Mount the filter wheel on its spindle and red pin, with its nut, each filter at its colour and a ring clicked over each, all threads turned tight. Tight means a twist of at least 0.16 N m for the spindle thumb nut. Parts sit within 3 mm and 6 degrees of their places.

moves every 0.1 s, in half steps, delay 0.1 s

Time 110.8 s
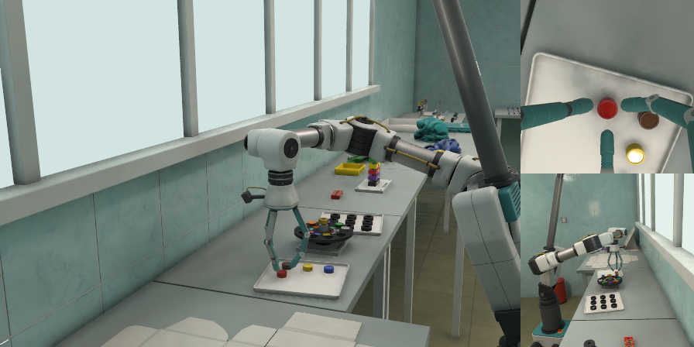C512 R512621575500600500550500587036t500476699i521512699m479512699e570553642

R501518498
R501524498
R501522498t500501500i498499500m502499500
R501514498t500504500i496498500m504498500
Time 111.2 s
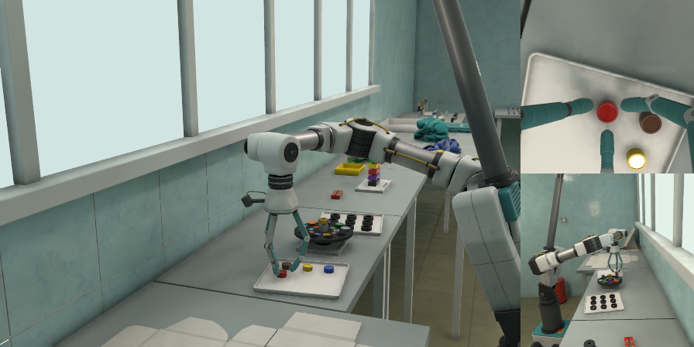C512 R511624576500600500550500587036t500476699i521512699m479512699e570554643

R501508498
Rt500504500i496498500m504498500
Rt500504500i496498500m504498500
Ri496498500m504498500
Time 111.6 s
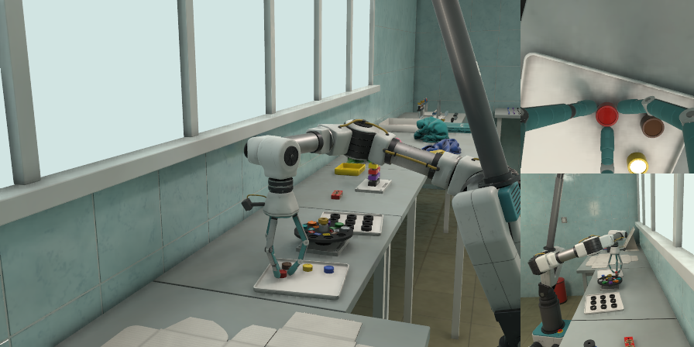C512 R511626576500600500550500587026t500480699i516510699m484510699e570555643

Rt500504500i496497500m504498500
Rt500502499i496497498m505497498
Rt500508497i488493495m512493495
R504488506t500514495i480489492m519489492
R508474518500498500500t500516495i480489492m519489492
